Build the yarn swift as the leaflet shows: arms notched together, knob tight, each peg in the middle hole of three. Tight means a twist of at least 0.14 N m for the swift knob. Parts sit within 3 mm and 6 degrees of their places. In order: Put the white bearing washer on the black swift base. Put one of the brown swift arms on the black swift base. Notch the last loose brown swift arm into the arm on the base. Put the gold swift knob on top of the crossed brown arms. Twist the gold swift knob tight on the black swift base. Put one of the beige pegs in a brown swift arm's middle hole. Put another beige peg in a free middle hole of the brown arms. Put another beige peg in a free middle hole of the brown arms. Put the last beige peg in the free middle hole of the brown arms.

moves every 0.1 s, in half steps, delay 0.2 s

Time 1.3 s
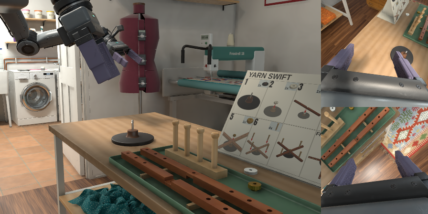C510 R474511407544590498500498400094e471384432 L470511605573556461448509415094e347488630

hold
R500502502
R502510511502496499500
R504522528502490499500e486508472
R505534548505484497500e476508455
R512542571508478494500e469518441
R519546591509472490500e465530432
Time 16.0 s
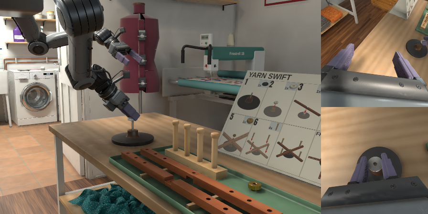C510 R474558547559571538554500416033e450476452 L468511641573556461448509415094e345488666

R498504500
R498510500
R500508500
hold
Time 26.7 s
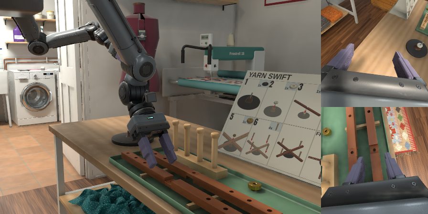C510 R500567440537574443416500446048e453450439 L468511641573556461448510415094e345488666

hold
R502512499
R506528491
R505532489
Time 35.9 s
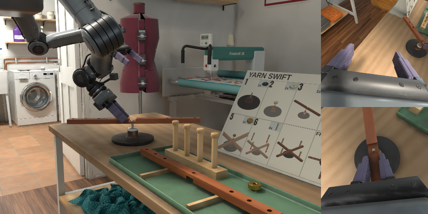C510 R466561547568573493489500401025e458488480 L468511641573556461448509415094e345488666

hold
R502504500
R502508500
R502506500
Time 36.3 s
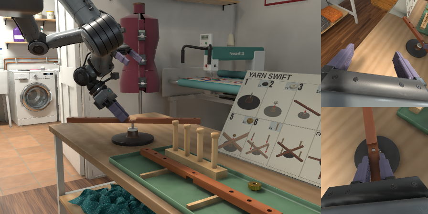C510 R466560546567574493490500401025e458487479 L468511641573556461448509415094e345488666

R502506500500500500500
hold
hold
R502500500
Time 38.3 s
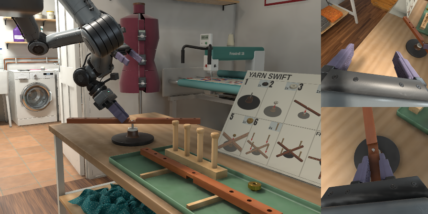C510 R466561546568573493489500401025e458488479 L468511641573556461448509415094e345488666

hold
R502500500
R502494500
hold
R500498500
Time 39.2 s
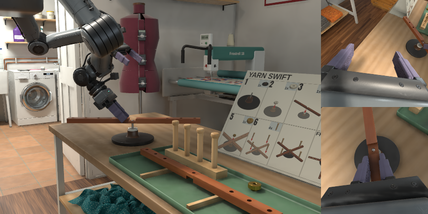C510 R466561546568573493489500401025e458488479 L468511641573556461448509415094e345488666

hold
hold
R502500500
R502494499
hold
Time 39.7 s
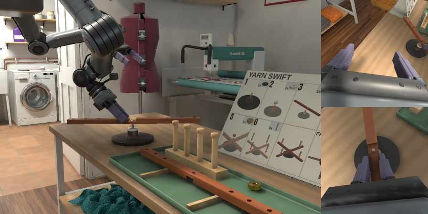C510 R466561546568573493489500401025e458488480 L468511641573556461448509415094e345488666

R502498500
R502504500
R502508500
R502506500
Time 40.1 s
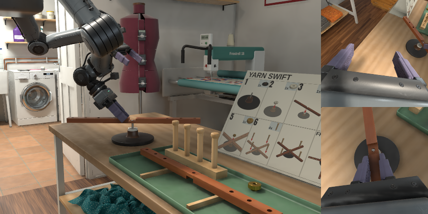C510 R466560546567574493489500401025e458488479 L468511641573556461448509415094e345488666

hold
hold
R502500500
R502494500
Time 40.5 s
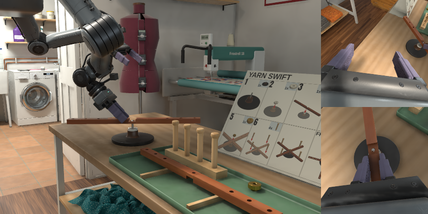C510 R466561546568573493489500401025e458488480 L468511641573556461448509415094e345488666

hold
hold
R500504500
R500508500
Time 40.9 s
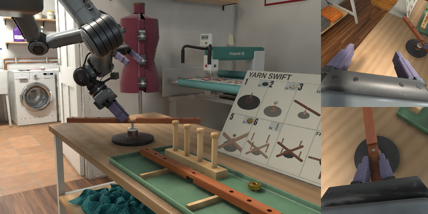C510 R466560546567574493489500401025e458488479 L468511641573556461448509415094e345488666

R502508500
hold
hold
R502500500
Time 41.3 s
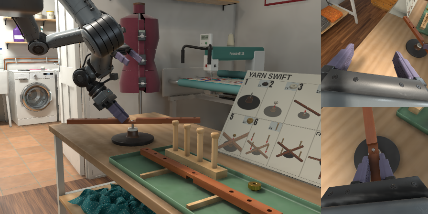C510 R466561546568573493489500401025e458488480 L468511641573556461448509415094e345488666

R504494499
hold
hold
R506504501
R506508501
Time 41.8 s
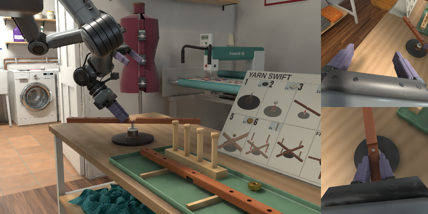C510 R466561546567574493490500401025e458487479 L468511641573556461448509415094e345488666

hold
hold
hold
R504500501
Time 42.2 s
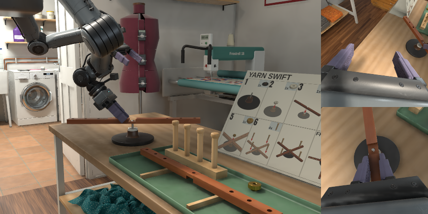C510 R466561546568573493489500401025e458488480 L468511641573556461448509415094e345488666

R502496500
R502494500
R502496500
R500504500
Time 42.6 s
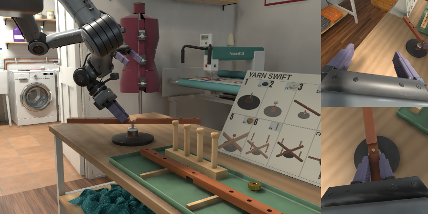C510 R466561546567574493489500401025e458488479 L468511641573556461448509415094e345488666

R500508500
R502506500
hold
hold
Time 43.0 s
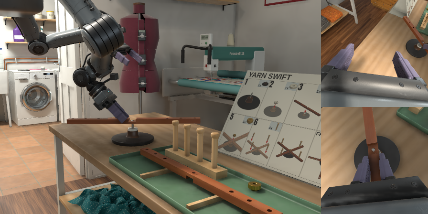C510 R466561546568573493489500401025e458488480 L468511641573556461448510415094e345488666

R502500499
R502494499
Re492504492
R501498496
R500504498
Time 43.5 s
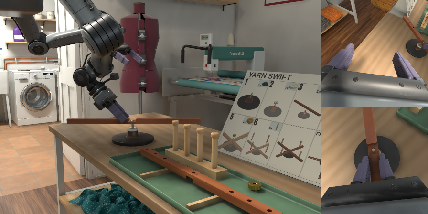C510 R466561546567574493490500401025e458487479 L468511641573556461448509415094e345488666

R500508498
R500508498
hold
hold
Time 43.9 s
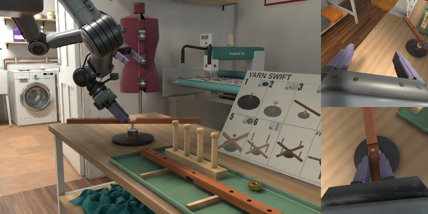C510 R466561546568573493490500401025e458488479 L468511641573556461448510415094e345488666

R500500498
R500496498
hold
R500496498
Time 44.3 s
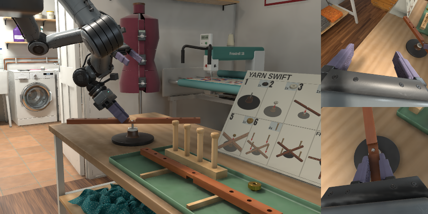C510 R466561546568573493490500401025e458488479 L468511641573556461448509415094e345489666

hold
hold
R502502499
R502504500
hold
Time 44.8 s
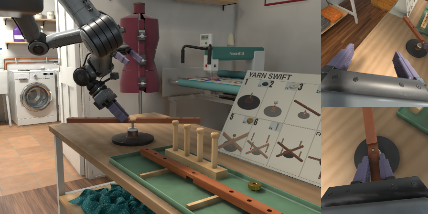C510 R466560546567574493490500401025e458488478 L468511641573556461448510415094e345489666

R501502502
R501502502
hold
hold
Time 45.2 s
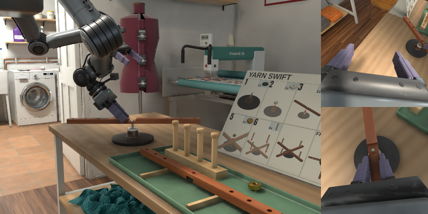C510 R466561546568573493489500401025e458488479 L468511641573556461448509415094e345489666

R501504504
R501504502
hold
hold
R501506502
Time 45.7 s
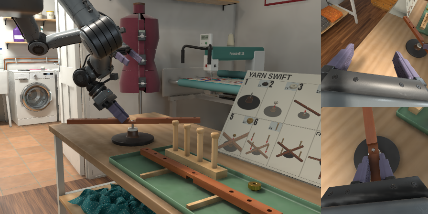C510 R466561546568573492489500401025e457489479 L468511641573556461448509415094e345489666

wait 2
R501500502
R501496502
hold
R500496502
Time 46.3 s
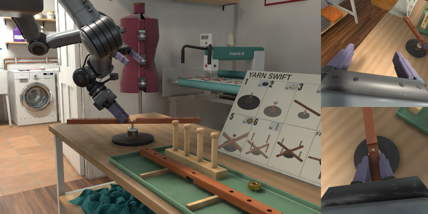C510 R466561546568573492489500401025e457489479 L468511641573556461448509415094e345489666

R500498500
R500502500
R500508500
R500508500
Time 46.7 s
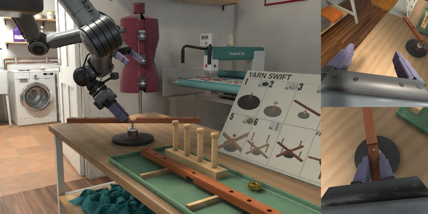C510 R466561546568573493489500401025e457488479 L468511641573556461448509415094e345489666

R500508500
hold
hold
R500502500
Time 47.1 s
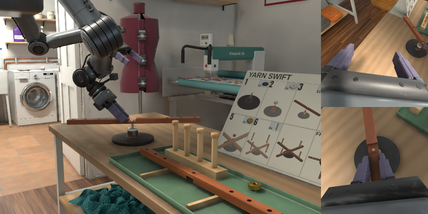C510 R466561546569572493489500401025e458488480 L468511641573556461448510415094e345488666

R500496500
hold
R500496500
R498500500
R498502500
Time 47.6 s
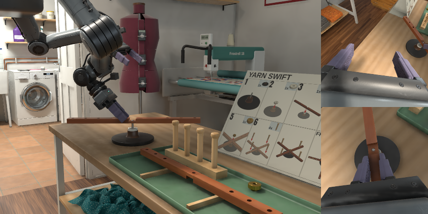C510 R466561546567573493489500401025e457488479 L468511641573556461448509415094e345489666

R500506500
R502508500
hold
hold
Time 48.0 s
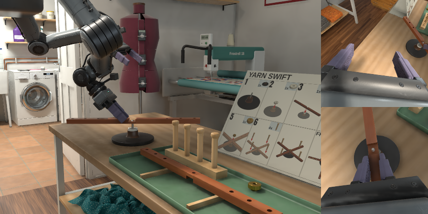C510 R466561546568573493489500401025e458488479 L468511641573556461448509415094e345489666

hold
R500508500
R500514500
R500516500
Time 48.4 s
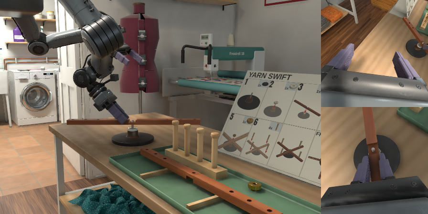C510 R466562546568573493489500401025e458488480 L468511641573556461448509415094e345489666

R500516500
hold
hold
R500500500
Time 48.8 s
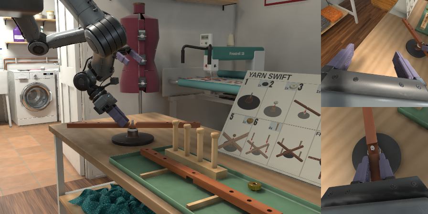C510 R466565546568573493489500401025e460488483 L468511641573556461448510415094e345489666

hold
R500500500500500500523
hold
hold
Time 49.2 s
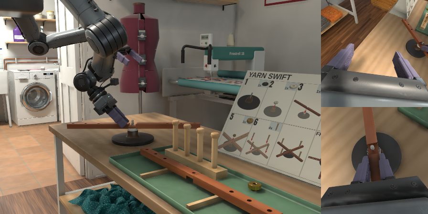C510 R466566546568573493489500401025e460488483 L468511641573556461448509415094e345489666

hold
hold
hold
R500498500
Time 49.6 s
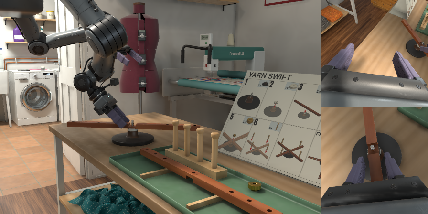C510 R466566546568573493489500401048e460488483 L468511641573556461448509415094e345489666

R494482501
R490464498
R498456481
R511454464500502500500
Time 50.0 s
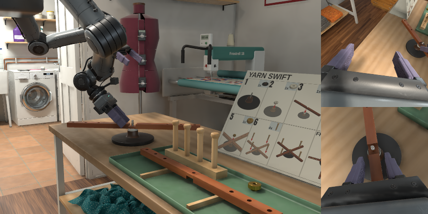C510 R465564547568573493489500401048e459488482 L468511641573556461448510415094e345489666

R527458439500508500500
R540466417500514500500
R547472406500520500500
R549476407500524498500
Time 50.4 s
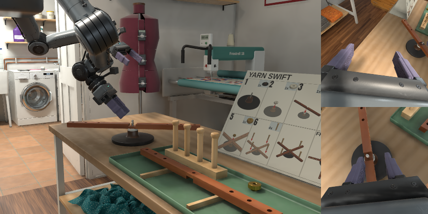C510 R467554539567574491487500401048e455485469 L468511641573556461448509415094e345489666

R547484406500526498500
R550488405498526500500
R550490405498526500500
R550494405500526500500
